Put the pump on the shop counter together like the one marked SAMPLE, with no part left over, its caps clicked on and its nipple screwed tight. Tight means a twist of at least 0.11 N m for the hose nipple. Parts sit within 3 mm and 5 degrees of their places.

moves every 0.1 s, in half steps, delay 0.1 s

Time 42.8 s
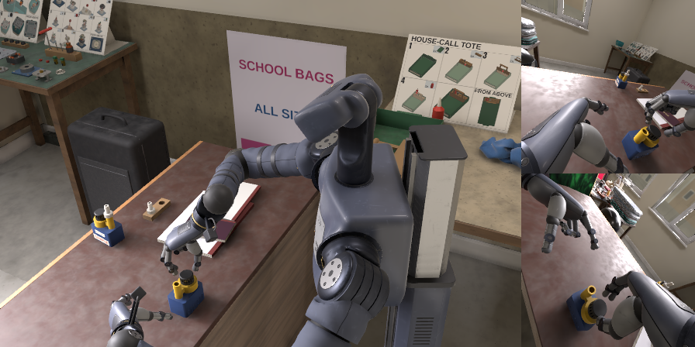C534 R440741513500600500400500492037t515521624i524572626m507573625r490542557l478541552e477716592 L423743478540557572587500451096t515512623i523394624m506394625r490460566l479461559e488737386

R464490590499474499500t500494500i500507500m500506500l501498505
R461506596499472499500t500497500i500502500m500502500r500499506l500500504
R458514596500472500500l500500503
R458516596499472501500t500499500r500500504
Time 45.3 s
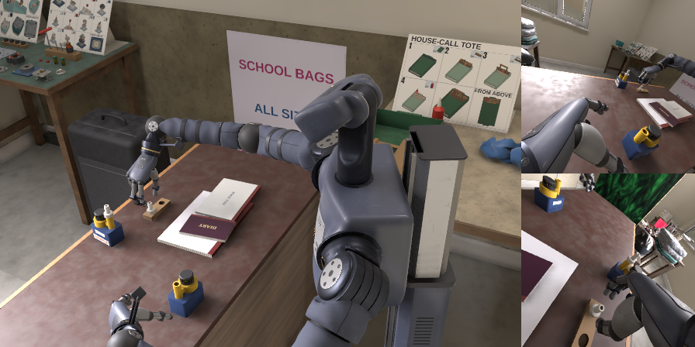C534 R401754604500600500446500416042t515518624i523575625m506576626r490540566l478539560e486707607 L423743478540557571587500451096t515512623i523394624m506394625r490460566l479461559e488737386

R497554500t500511500i500488500m500487499
R499542499t500511500m500488500
R501524499t500510500i500489500m500489500
R500508500t500505500i500495500m500495500
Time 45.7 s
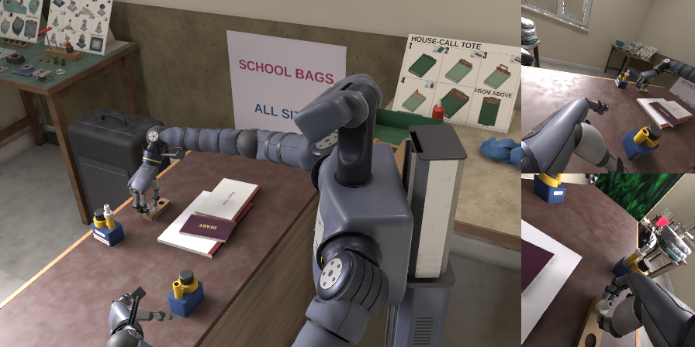C534 R401764604501600500446500416021t515528624i524564625m506564625r490540566l478539560e485711604 L423743478540557571587500451096t515512623i523394624m506394625r490460566l479461559e488737386

Rt500502499i500499499m500499499l500500499
Rt501508497i499497498m500497498r500501498l501500498
Rt502514496i499494498m500494497r500500497l501500497
Rt501514496r500500497
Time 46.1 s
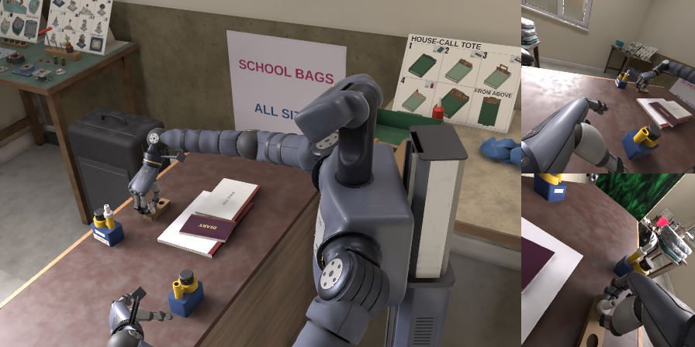C534 R400764604500600500446500416020t515528624i524563625m506563625r490540565l479539559e485711604 L423743478540557571587500451096t515512623i523394624m506394625r490460566l479461559e488737386

Rt501514496i499492498m500493497r500500497l501500497
Rt501514496r500500497
R500498500r500500497l501501498 L500502503t500497501i500503501m500503500
R501472499r500500497l500500498 L510516518t500495501i500505501r500499499
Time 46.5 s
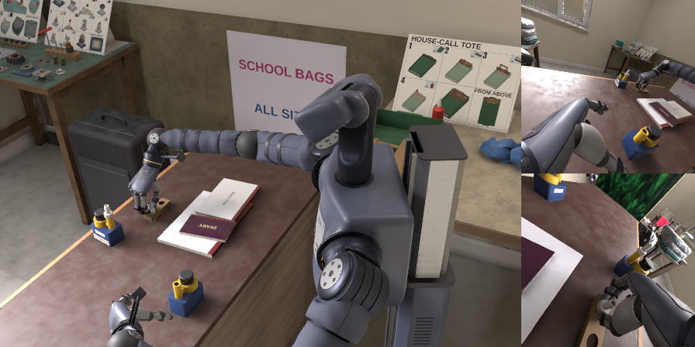C534 R400764604500600500446500416018t515529624i524563625m506562625r490540561l479539555e485711604 L423743478540557571587500451096t515512623i523395624m506394625r490460566l479461559e488737387

R501442496 L520532536t500497501i500506501m500503500r500499500
R508420480501492501500r500501497l500500498 L529542550t500496500m500505500
R516418460500480500500e509470517 L534546555500502500500t500494501m500503500r500500499
R523436436500458500500e494474503 L529542550t500497500i501503500m500503500r500501500
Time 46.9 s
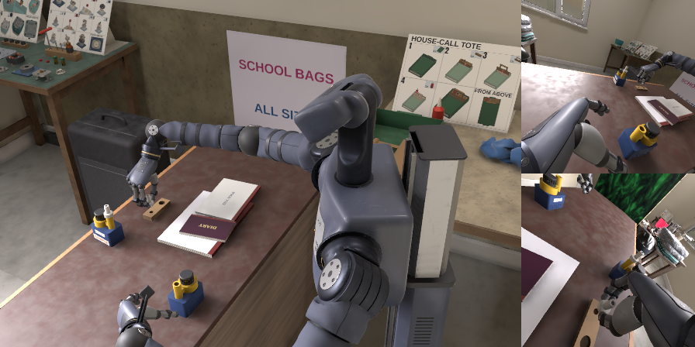C534 R402752601500600500450500414018t515529624i524563625m506562625r490540558l479540553e487706608 L427750486541557571587500451091t515506624i523401626m506399625r490459566l479461559e490742390

R528458416499440499500t502514496r500501499l500501499 L523536542t500497500i500502500m500502500
R532476403499432499500 L519530535t500492501i500504500m500505500r500500498l500499499
R535482400499434499500 L518526531t500498500i500501500m500501500r500499500l500499500
R536484402500434500500r499502499l500501499 L519522529t500502500m500501500l500500501
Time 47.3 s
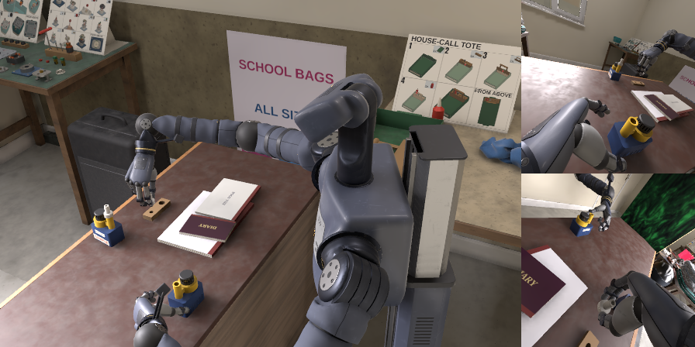C534 R408744583500600500489500401018t515529624i524563625m506562625r490541557l478541552e483705605 L432758495541557571587500450080t515500625i523405626m506403625r490460565l479461559e491746394

R535486400500434500500 L519522529t500500499i500503500m500504500r500500501
R535486400499436499500 L516522527t500490500i500511500m500512500
R535486400500436497500e464496460 L513520524i500511500m500512500
R535486400500436497500e462492455 L509510514t500489500i500511500m500512500
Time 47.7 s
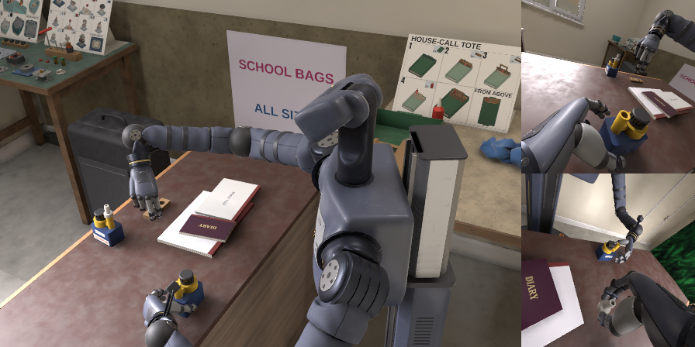C534 R415740562499600500536501407018t515529624i524563625m506562625r490543556l478541551e477705598 L436763501541557571587500450068t515495625i523412626m506411625r490460566l478461560e492749397

R535486400499436499500e462482455 Lt500491500i500510500m500511500
R535486400499436499500e462466455 Lt500491500i500504500m500505500
R535484400500436500500e462454453 Lt500502500i500500499m501500500
R535484400500436500500e462450444 L500500500t500495499i500502499m500502499r500500499l501500499
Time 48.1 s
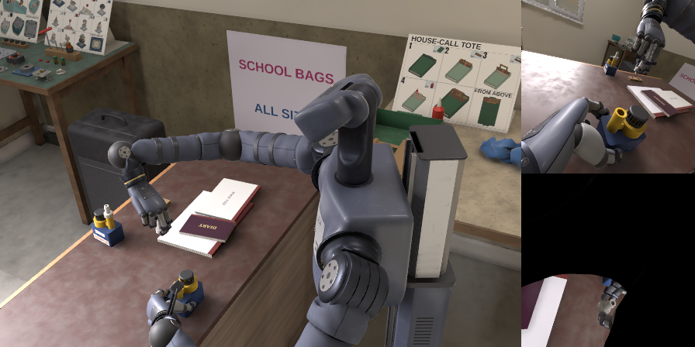C534 R423737541500600501575501434018t515529624i524563625m506562625r490543556l478541551e469699588 L437763502541557571587500450053t515488625i524420626m506420626r490460566l478461560e492749397

R533484402499436499500e461442434 L500500500t500489498i500506499m500506498r500500497l501500497
R535484403499436499500e462440427 Lt500485498i499508499m500507498
R535486403499438499500e469442417 Li499507500r500500497l501500497e499500499
R534486405500438500500e474438411 Lt500484498i499510499m500509498r500500497l501500497
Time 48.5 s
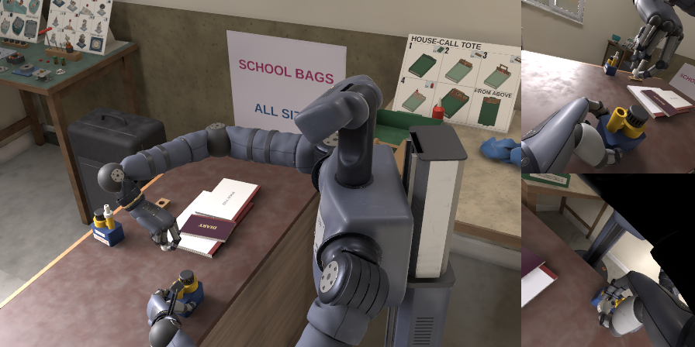C534 R430734520500600500597500475018t515529624i524562625m506562625r490543556l478541551e461686572 L437763502541557571587500450052t515487624i524421625m506421625r490460563l479461557e492749397

R531486410500442500500e481444410 Lt501484498m499509499r500500497
R524488429500454500500e489464425 Lr500500497l500500498
R519492452500468500500e492484445 Li500509499r500500497l500500498
R509496476499484499500
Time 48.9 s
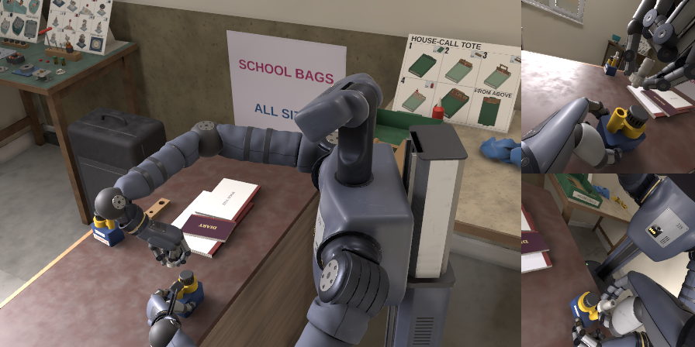C534 R436732503500600501599500513018t515529624i524562625m506562625r490543556l478541551e458678556 L437763502541557571587500450051t515487624i524421625m506421625r490460560l479461554e492749397

Lr500499498l500499498
hold
Rt503514496
Li499508499m500508498r499499499l500499499
